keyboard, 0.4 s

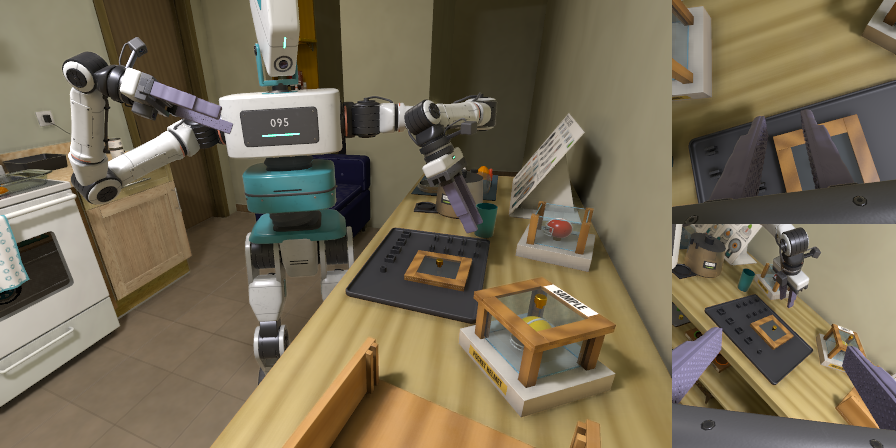R -238 74 742, 92 39 2, 16 -32 -93, 128. L 289 325 728, 41 87 -27, -55 0 -83, 36. Base. Camera 446, -2 39 92, 100 6 0

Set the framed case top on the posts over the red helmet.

L> a62 f51 s7 e18
